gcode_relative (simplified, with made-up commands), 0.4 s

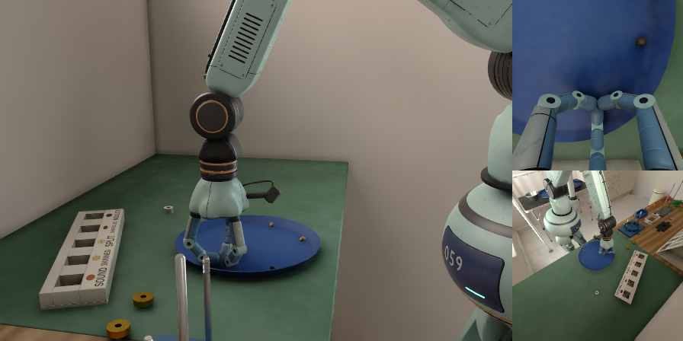R 433 -130 5, 1 0 -100, 52 85 0, 3, tips 0 -10 132, 8 5 132, -8 4 132. Base. Camera 523 631 363, -19 -95 -25, -98 20 0

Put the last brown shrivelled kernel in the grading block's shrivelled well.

G91 G1 X-0.6 Y0.2 Z26.7 A0.0 B0.0 C0.0 S0.0
